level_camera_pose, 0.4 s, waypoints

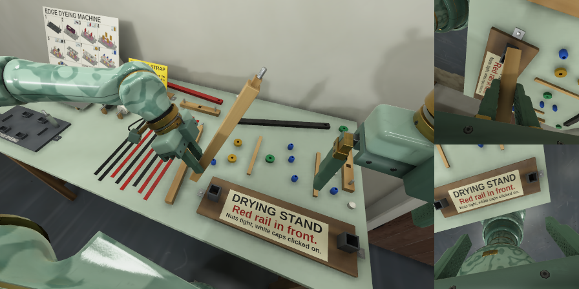R 199 237 108, 0 100 0, 91 0 -41, 110. L -42 382 258, 47 86 -20, 23 11 97, 21. Base. Head 24 50. Camera 1329, 0 77 64, 100 0 0
R550559277500600500591500459110 L490595314547586480523511597021 B500500500 E500500

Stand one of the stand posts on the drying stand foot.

L499599309557579477536501593000
